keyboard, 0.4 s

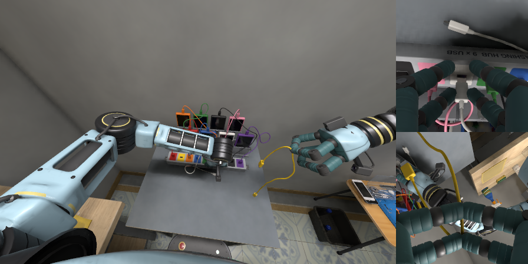R 233 294 172, -80 60 -6, -31 -50 -81, 0, tips 19 -3 107, 19 5 108, -19 5 108, -19 -5 108. L 79 558 312, 2 94 34, -100 0 5, 14, tips 19 15 132, 19 -15 131, -19 -14 132, -19 13 132. Base. Camera 622, 0 75 67, 100 0 0

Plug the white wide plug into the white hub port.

L> f6 w1
